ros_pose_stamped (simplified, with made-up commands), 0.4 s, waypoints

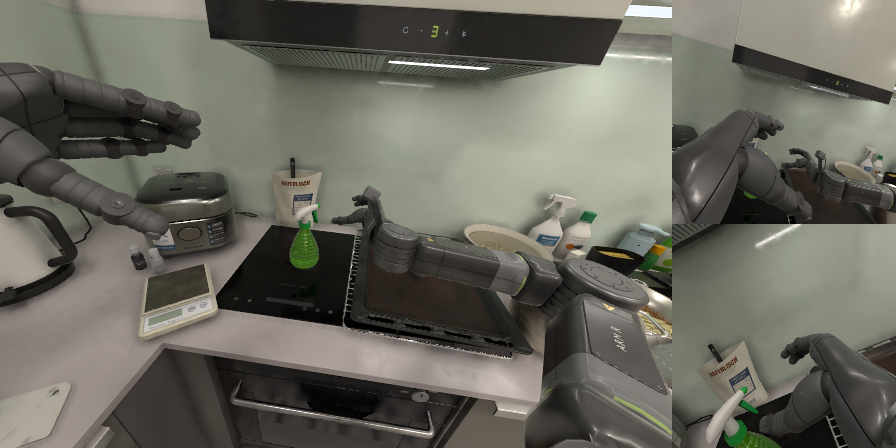R 560 -406 208, 92 18 -35, 28 -92 28, 82, tips 15 -2 124, 24 95 126, 6 95 125, -10 40 66, -22 39 60. L 369 -51 400, -15 -90 -40, -80 35 -49, 96, tips 15 12 123, 21 -106 124, 4 -106 125, -13 -107 122, -28 -104 102. Camera 139 -55 453, 71 -53 -46, -57 -82 8
right_pose: {position: {x: 0.5603, y: -0.4058, z: 0.2083}, orientation: {x: 0.798, y: 0.199, z: 0.568, w: 0.032}}
right_gripper: {position: 0.0819}
right_thumb: {thumb_x: 0.0151, thumb_y: -0.0016, thumb_z: 0.1243}
right_index: {index_x: 0.0237, index_y: 0.0955, index_z: 0.1256}
right_middle: {middle_x: 0.0064, middle_y: 0.0951, middle_z: 0.1252}
right_ring: {ring_x: -0.0097, ring_y: 0.0405, ring_z: 0.0660}
right_little: {little_x: -0.0217, little_y: 0.0393, little_z: 0.0596}
left_pose: {position: {x: 0.3685, y: -0.0514, z: 0.4001}, orientation: {x: 0.342, y: -0.763, z: 0.458, w: 0.302}}
left_gripper: {position: 0.0960}
left_thumb: {thumb_x: 0.0151, thumb_y: 0.0120, thumb_z: 0.1231}
left_index: {index_x: 0.0211, index_y: -0.1056, index_z: 0.1242}
left_middle: {middle_x: 0.0040, middle_y: -0.1062, middle_z: 0.1253}
left_ring: {ring_x: -0.0125, ring_y: -0.1069, ring_z: 0.1215}
left_little: {little_x: -0.0281, little_y: -0.1044, little_z: 0.1022}

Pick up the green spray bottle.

right_pose: {position: {x: 0.5961, y: -0.3614, z: 0.1535}, orientation: {x: 0.762, y: 0.195, z: 0.616, w: 0.041}}
right_gripper: {position: 0.0814}
right_index: {index_x: 0.0236, index_y: 0.0949, index_z: 0.1255}
right_middle: {middle_x: 0.0063, middle_y: 0.0953, middle_z: 0.1252}
right_ring: {ring_x: -0.0097, ring_y: 0.0405, ring_z: 0.0657}
right_little: {little_x: -0.0216, little_y: 0.0393, little_z: 0.0597}
left_pose: {position: {x: 0.3684, y: -0.0513, z: 0.4002}, orientation: {x: 0.342, y: -0.763, z: 0.458, w: 0.302}}
